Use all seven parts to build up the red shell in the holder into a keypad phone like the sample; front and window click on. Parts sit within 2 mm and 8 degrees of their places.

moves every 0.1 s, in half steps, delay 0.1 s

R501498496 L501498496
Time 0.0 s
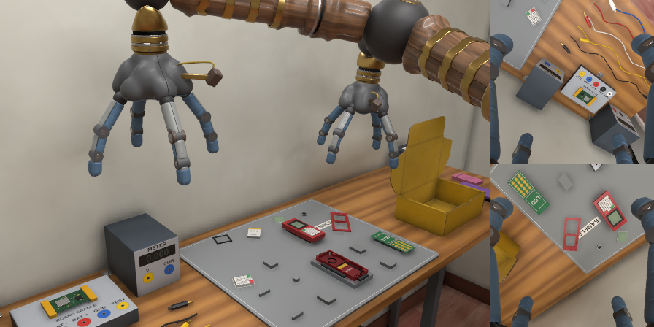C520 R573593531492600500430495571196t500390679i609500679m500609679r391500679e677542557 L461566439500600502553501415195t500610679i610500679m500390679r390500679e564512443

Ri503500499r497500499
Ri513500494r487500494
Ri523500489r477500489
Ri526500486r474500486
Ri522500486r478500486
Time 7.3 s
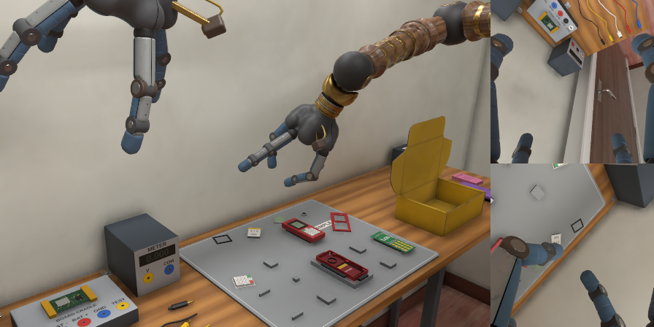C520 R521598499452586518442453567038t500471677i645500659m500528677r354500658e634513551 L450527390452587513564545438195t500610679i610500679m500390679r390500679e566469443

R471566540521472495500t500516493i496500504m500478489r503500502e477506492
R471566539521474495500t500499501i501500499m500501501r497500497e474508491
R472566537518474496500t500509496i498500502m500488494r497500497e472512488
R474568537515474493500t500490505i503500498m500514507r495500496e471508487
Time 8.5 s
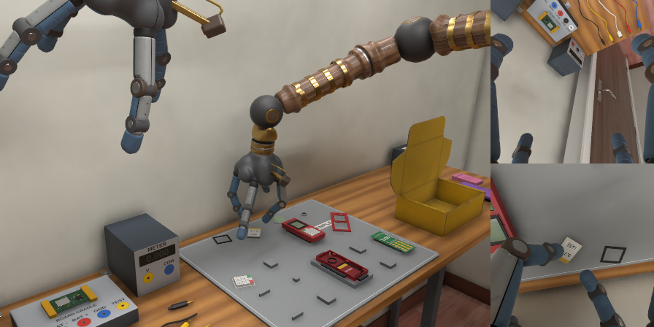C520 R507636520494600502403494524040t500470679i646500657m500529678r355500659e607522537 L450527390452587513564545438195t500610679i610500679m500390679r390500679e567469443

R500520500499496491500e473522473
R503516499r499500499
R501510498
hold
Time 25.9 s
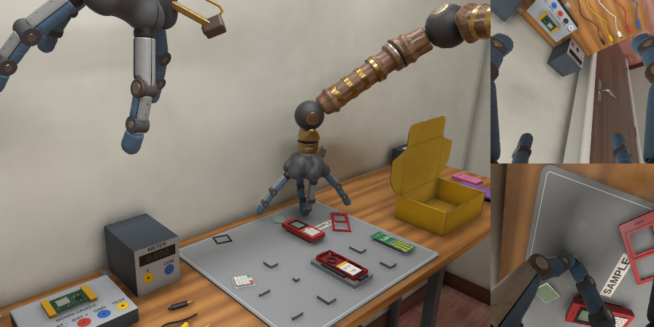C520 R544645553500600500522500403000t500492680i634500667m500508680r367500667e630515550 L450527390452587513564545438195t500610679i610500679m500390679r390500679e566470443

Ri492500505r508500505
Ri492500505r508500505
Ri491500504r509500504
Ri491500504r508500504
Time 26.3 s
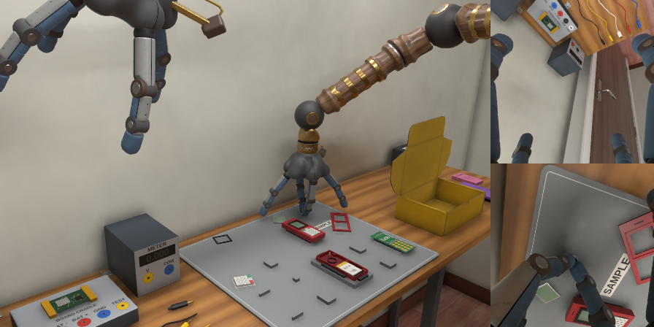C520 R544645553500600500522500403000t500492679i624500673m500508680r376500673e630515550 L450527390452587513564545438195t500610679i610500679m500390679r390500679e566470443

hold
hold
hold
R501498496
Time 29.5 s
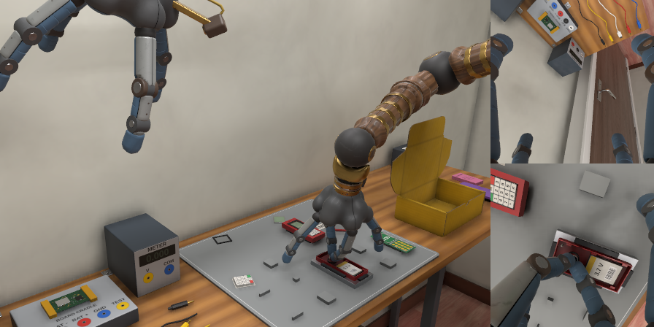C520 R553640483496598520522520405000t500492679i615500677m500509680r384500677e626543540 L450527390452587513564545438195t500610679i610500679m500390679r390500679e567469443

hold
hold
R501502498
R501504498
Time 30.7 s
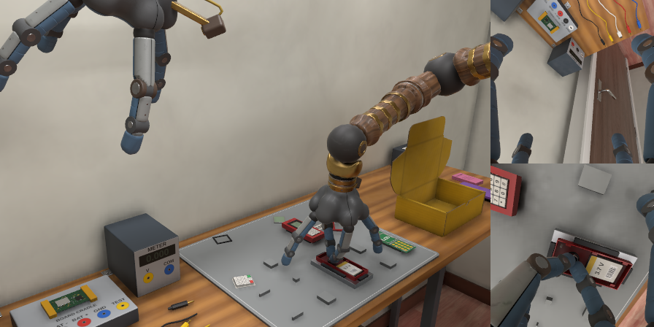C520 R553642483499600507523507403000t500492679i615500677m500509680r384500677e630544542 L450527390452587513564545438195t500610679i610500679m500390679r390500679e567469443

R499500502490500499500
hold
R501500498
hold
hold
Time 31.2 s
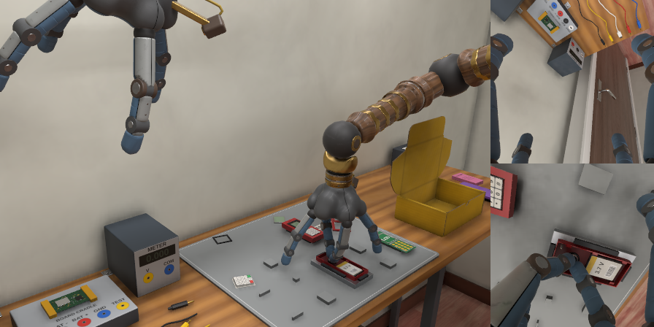C520 R553642484500600501523500403000t500492679i615500677m500508680r384500677e634545543 L450527390452587513564545438195t500610679i610500679m500390679r390500679e567469443

hold
hold
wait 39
Rt500504496i507500497m500492493r494500497
Rt500491499i519500490m500507497r483500491
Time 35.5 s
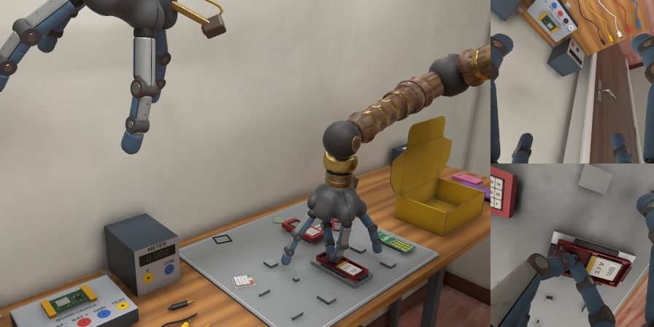C520 R553642484500600501523501403000t500492679i615500677m500508680r384500677e634545543 L450527390452587513564545438195t500610679i610500679m500390679r390500679e567469443

Rt500481501i524500486m500519499r478500487
Rt500480500i522500485m500521501r480500487
Rt500487500i514500489r485500489
Rt500491501i508500493m500507501r490500492
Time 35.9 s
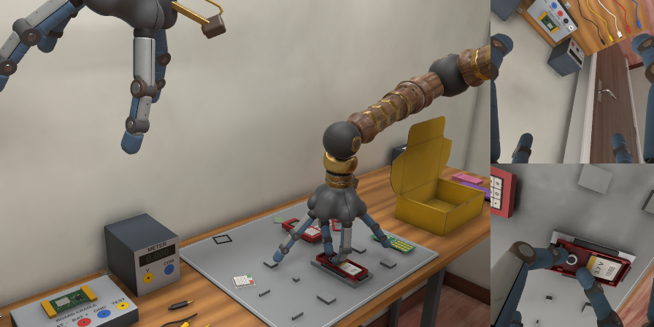C520 R553642483500600501523500403027t500477677i640500662m500524678r362500664e634545543 L450527390452587513564545438195t500610679i610500679m500390679r390500679e567469443

Rt500492502m500504501
R500500500t500492503m500503501
R500484500499502502500t500491503
R502464501502504505500t500491504m500503501
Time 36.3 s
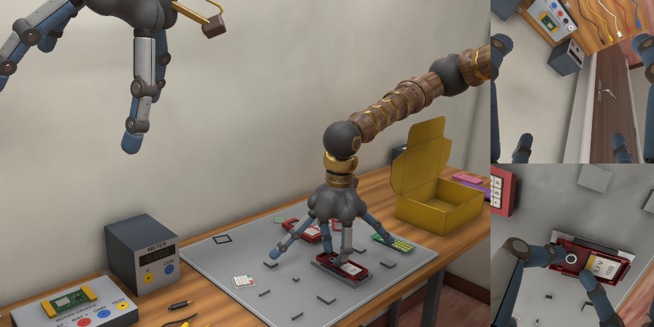C520 R553641483500600500523500403035t500474677i646500657m500528678r354500658e633545543 L450527390452587513564545438195t500610679i610500679m500390679r390500679e567469443

R511448504508512524500t500496502m500500501e544484520
R521440506513518547500t500503500m500499500e580478531
R537436509514524556500e609494528
R556434520510534550500t500504499e633520514
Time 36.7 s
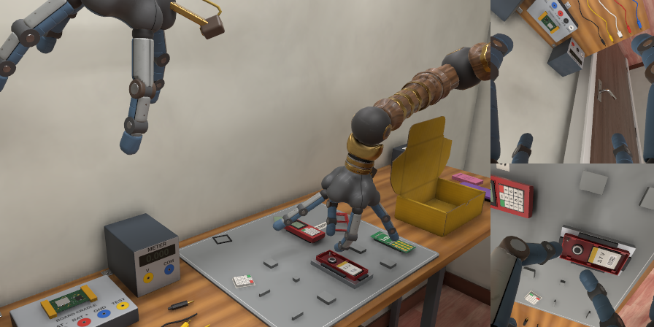C520 R555630485477597509511511401041t500469680i646500657m500529679r354500658e644541547 L450527390452587514564545438195t500610679i610500679m500390679r390500679e567469443

R575436535503544539500
R588452551493552514500
R598476558481558493500
R601506562478560486500
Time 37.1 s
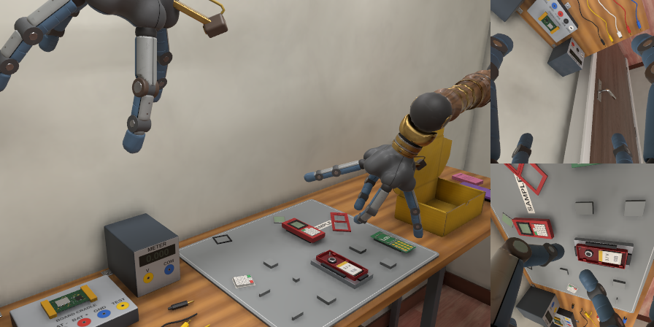C520 R572618495462591519474509404038t500471679i646500657m500529679r354500658e674545548 L450527390452587513564545438195t500610679i610500679m500390679r390500679e566469443

R599532561478560484500
R589560555476558479500
R569580544473550473500
R541580527473536469500
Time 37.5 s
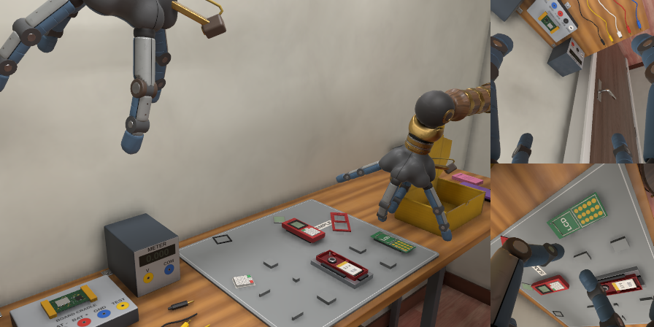C520 R592627507482597514435499424038t500471679i646500657m500529679r354500658e698549542 L450527390452587513564545438195t500610679i610500679m500390679r390500679e566469443

R517564512475524470500
R503544503485512482500
R501528498496504494500
R503512497
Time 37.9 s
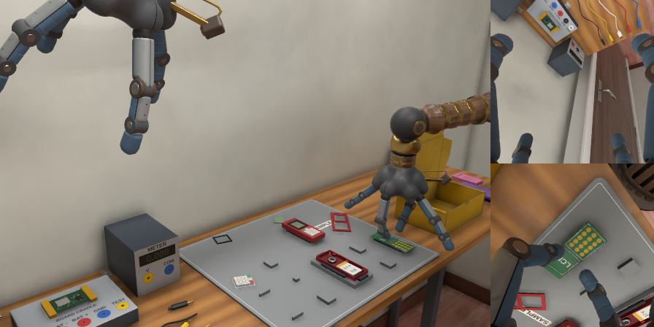C520 R596641510500600500424500435038t500471679i646500657m500529679r354500658e696555540 L449527390452587513564545438195t500610679i610500679m500390679r390500679e566469443

R503502497
R501498496500500500500
hold
hold
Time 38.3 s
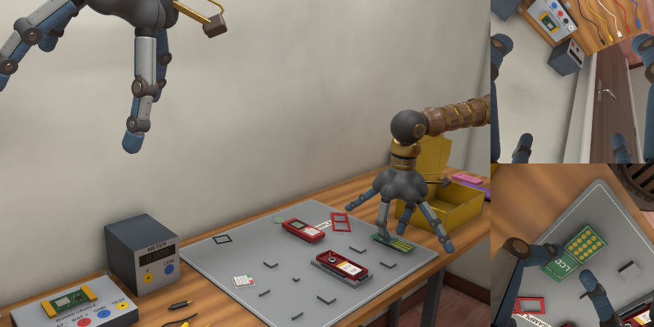C520 R597642510500600500424500435038t500471679i646500657m500529679r354500658e696556539 L450527390452587513564545438195t500610679i610500679m500390679r390500679e566469443

hold
R501500498
R501506498
R501512498500502500500
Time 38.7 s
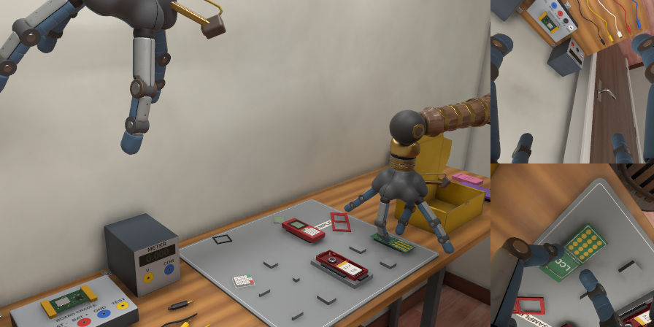C520 R597642510500600500424500435038t500471679i646500657m500529679r354500658e695556539 L450527390452587513564545438195t500610679i610500679m500390679r390500679e566469443

R501510498
R501506496
R501502496
hold
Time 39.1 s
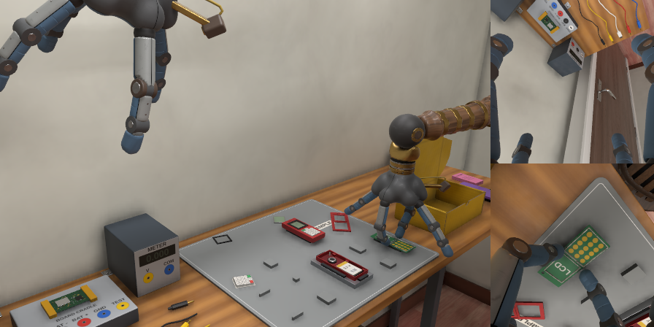C520 R597644510500600500423500436038t500471679i646500657m500529679r354500658e695557539 L450527390452587513564545438195t500610679i610500679m500390679r390500679e566469443

hold
Rt500505500m500495500
hold
Rt500505500m500495500
Rt500505500m500495500
Rt500502499i500500501m500497499
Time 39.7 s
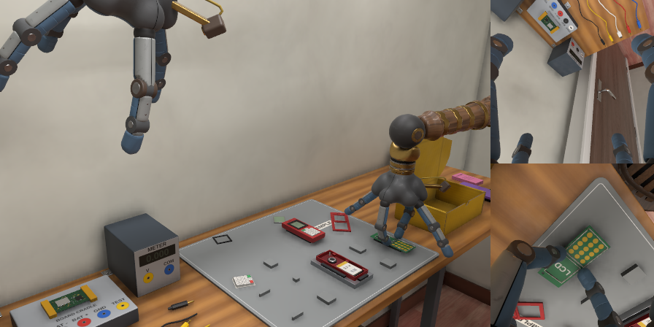C520 R597644510500600500423500436029t500476679i646500657m500525679r354500658e696557539 L450527390452587513564545438195t500610679i610500679m500390679r390500679e566469443

Rt500503499i497500503m500495498r503500502
Rt500503498i495500505m500494497r504500504
Ri492500506r504500504
Ri494500505r507500505
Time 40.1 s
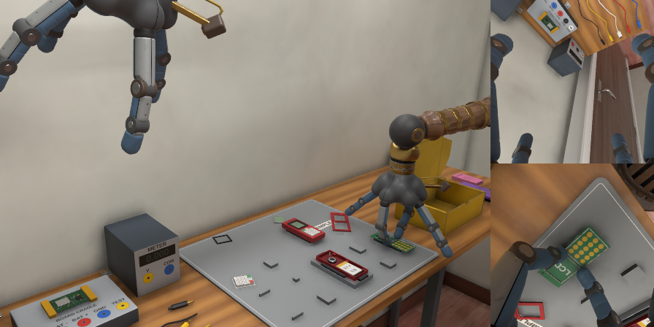C520 R597644510500600500423500436026t500477679i645500659m500523679r356500659e696557539 L450527390452587513564545438195t500610679i610500679m500390679r390500679e566469443

Rr504500503
Ri496500503r501500501
hold
hold
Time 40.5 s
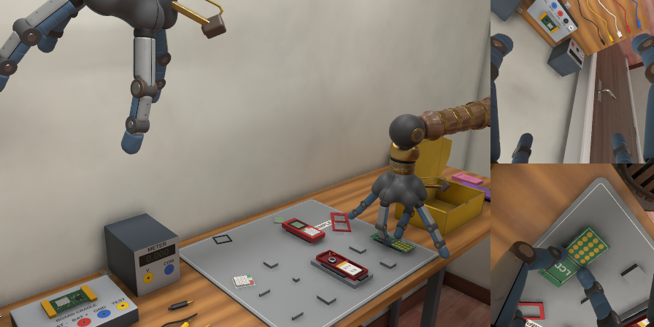C520 R597644510500600500423500436026t500478679i638500664m500523679r365500667e696557539 L450527390452587513564545438195t500610679i610500679m500390679r390500679e566469443

hold
hold
hold
R501494498
R499478497
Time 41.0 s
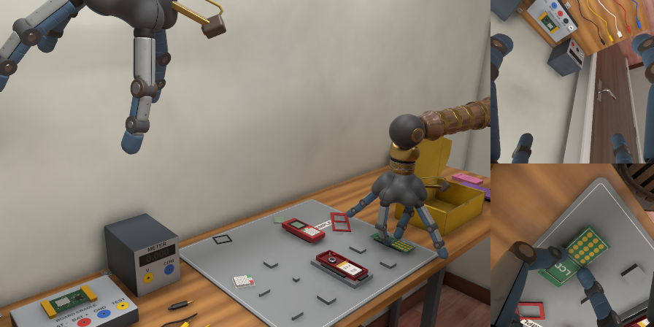C520 R597644510500600500423500436026t500478679i635500666m500523679r361500663e696557539 L450527390452587513564545438195t500610679i610500679m500390679r390500679e566469443

R499460496505500504500
R496442488520500522500e527480503
R490428481536500541500e534452517
R467418463527500537500e493456525
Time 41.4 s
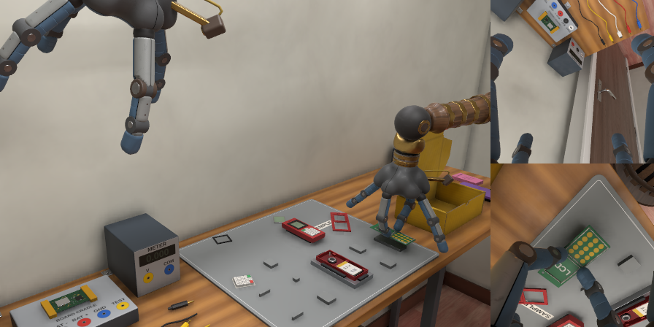C520 R596637510493600506423499436026t500478679i635500666m500523679r361500663e698554540 L450527390452587513564545438195t500610679i610500679m500390679r390500679e566469443

R440414442508498520500e440488525
R418434432497498514500
R404462423496498516500
R402494418498498523500
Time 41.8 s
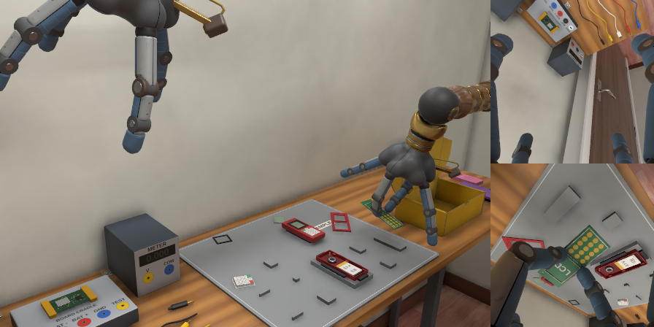C520 R583619499473595517425490435026t500478679i635500666m500523679r361500663e689551544 L450527390452587513564545438195t500610679i610500679m500390679r390500679e566469443

R408522418501498528500e426558476
R427540436495498502500e405532485
R445550457484498467500e378514490
R455556471478500450500e374508485
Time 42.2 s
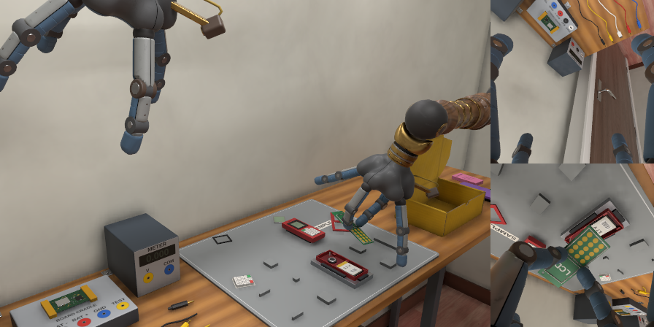C520 R563623484463592515427481435026t500478679i635500666m500523679r361500663e669561540 L450527390452587513564545438195t500610679i610500679m500390679r390500679e566469443

R467556480479500452500
R481552487486500461500
R496540494493500478500
R503526497
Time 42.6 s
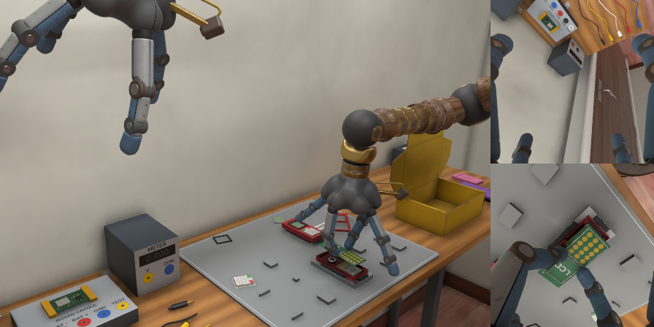C520 R557636479497600501423498436026t500478679i635500666m500523679r361500663e646563536 L449527390452587513564545438195t500610679i610500679m500390679r390500679e566469443

R503512497
hold
R501498498
hold
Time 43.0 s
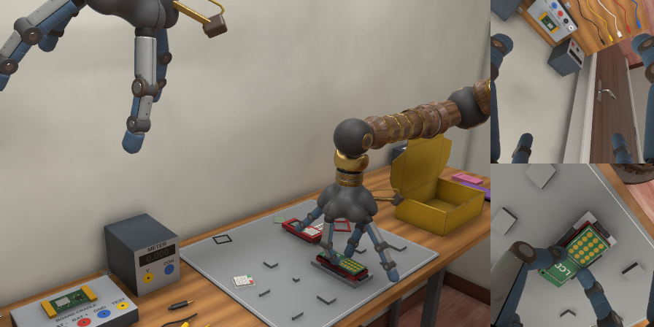C520 R557639478500600500423500436026t500478679i635500666m500523679r361500663e645565535 L450527390452587513564545438195t500610679i610500679m500390679r390500679e567469443

hold
hold
R501500498
R501502498
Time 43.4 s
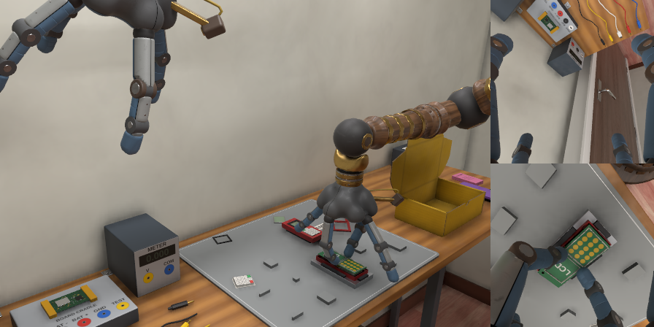C520 R557639479500600500423500436026t500478679i635500666m500523679r361500663e645565535 L450527390452587513564545438195t500610679i610500679m500390679r390500679e566469443

R501504496
R501506496
R501504498
hold
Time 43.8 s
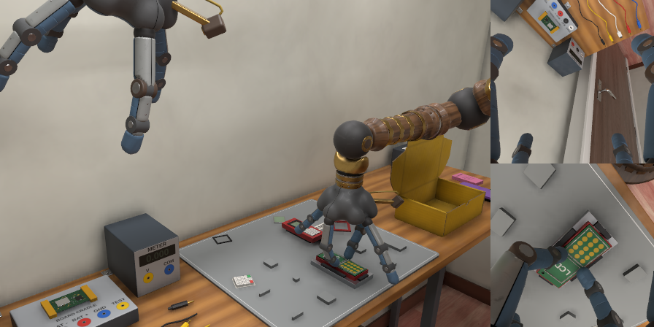C520 R557641478500600500423500436026t500478679i635500666m500523679r361500663e645565535 L450527390452587513564545438195t500610679i610500679m500390679r390500679e567469443

R501500498
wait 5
R501500498
hold
hold
Rt500503499m500496498
Rt500500499i505500496m500499499r497500497
Rt500497500i509500493m500502499r495500495
Rt500496500i510500492m500503500r495500496
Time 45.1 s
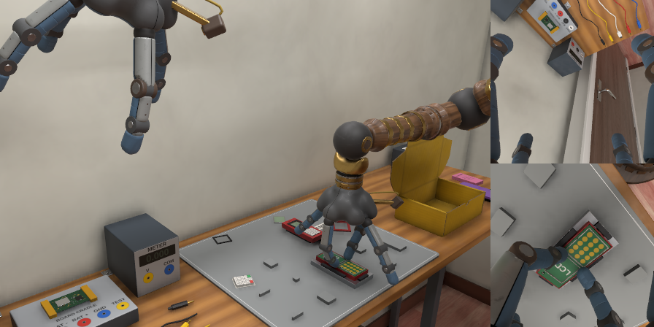C520 R557641479500600500423500436026t500478679i635500666m500523679r360500663e645565534 L450527390452587513564545438195t500610679i610500679m500390679r390500679e566469443

Rt500496501i507500494m500503500
Rt500495502m500503501
R503490499m500503501r495500496
R503474499t500495502m500503501r496500496
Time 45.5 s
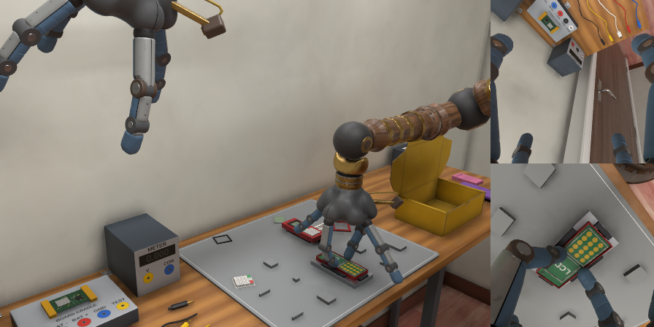C520 R557641479500600500423500436029t500476678i645500658m500525678r358500661e645565534 L450527390452587513564545438195t500610679i610500679m500390679r390500679e566469443

R501470498t500499500m500501500r497500497
Rt500501500
Rm500499500
Rt500501500
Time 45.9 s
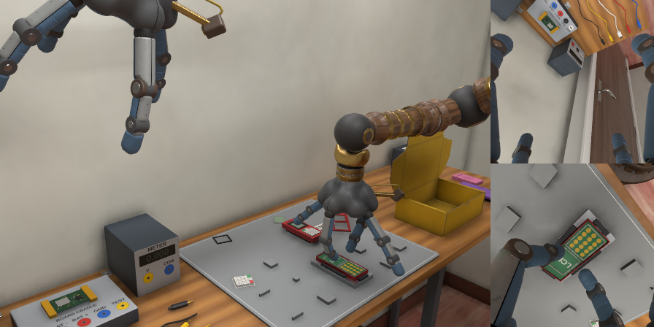C520 R557637479500600500423500436035t500472679i646500658m500527679r354500658e645564535 L450527390452587513564545438195t500610679i610500679m500390679r390500679e567469443

hold
Rt500502500i499500500m500498500r501500500
Rr517500513
Ri498500500r520500514
Ri496500502r520500513
Rr521500512
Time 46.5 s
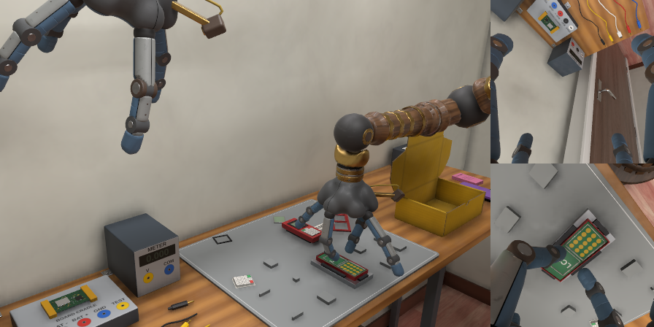C520 R557637479500600500423500436031t500475679i644500658m500525679r366500667e645564535 L450527390452587513564545438195t500610679i610500679m500390679r390500679e567469443

Rr522500510
Rr520500508
hold
Rr510500502
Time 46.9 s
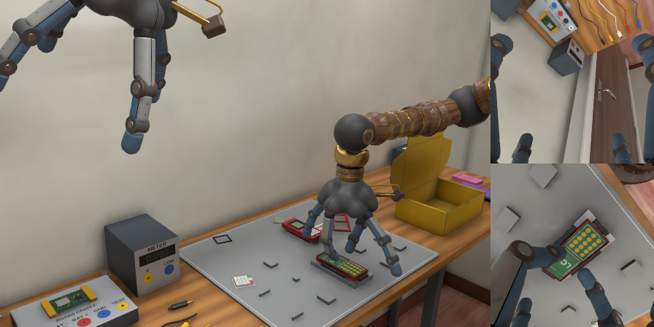C520 R557637479500600500423500436030t500475679i640500661m500525679r391500679e645564535 L450527390452587513564545438195t500610679i610500679m500390679r390500679e567469443

Rr509500501
Rr509500501
Rr508500501
Rr508500500
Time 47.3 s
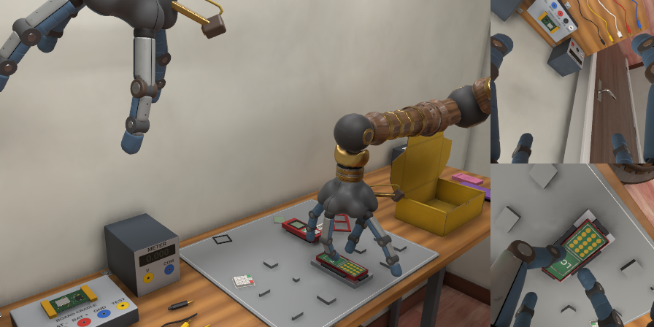C520 R557637479500600500423500436030t500475679i640500661m500525679r403500681e645564535 L450527390452587513564545438195t500610679i610500679m500390679r390500679e567469443

R501488498r508500500
R501472498502498501500r507500499
R498456506507494515500r507500499
R493442521516488540500r507500499
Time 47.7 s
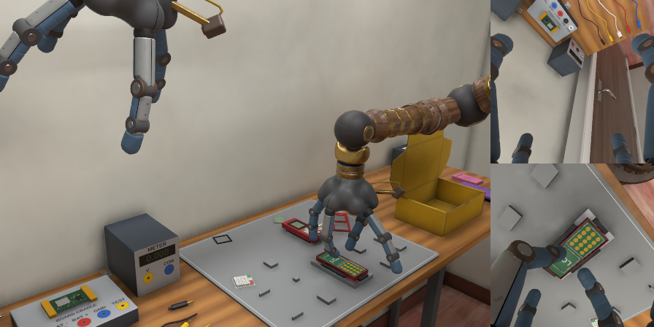C520 R557634479500600500423500436030t500475679i640500661m500525679r413500682e644563536 L450527390452587513564545438195t500610679i610500679m500390679r390500679e567469443

R487438542525482556500r507500499e581468535
R478446560530478558500r507500498e586464533
R465458579532474541500r506500498e559452532
R451470595530470517500r504500499e512430536
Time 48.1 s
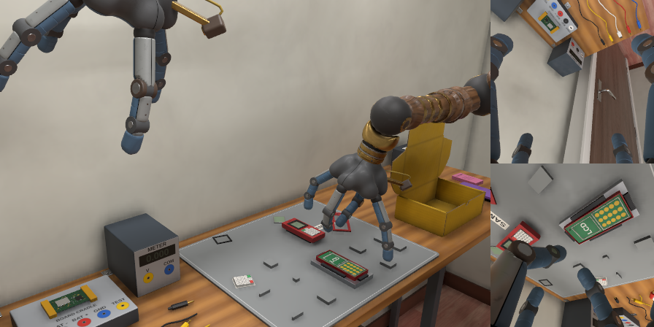C520 R552622488464592514435486425030t500475679i640500661m500525679r421500680e660556543 L450527390452587514564545438195t500610679i610500679m500390679r390500679e566469443

R443484607528468499500
R442496609527468490500
R445506608527468490500
R447516606527468490500
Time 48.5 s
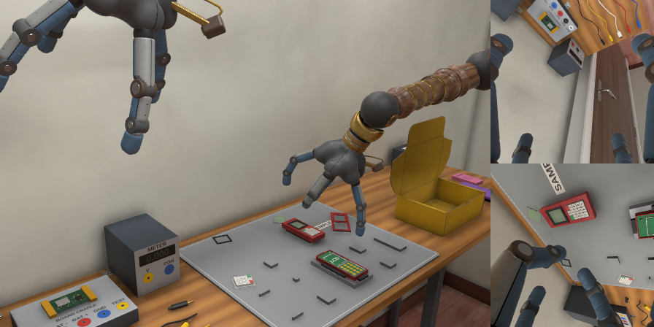C520 R540618512455586524456502410030t500475679i640500661m500525679r425500679e659540550 L449527390452587513564545438195t500610679i610500679m500390679r390500679e566469443

R452530604522468487500
R455546596514470479500
R462550578502476471500e426470493
R472542549486484461500e428502483
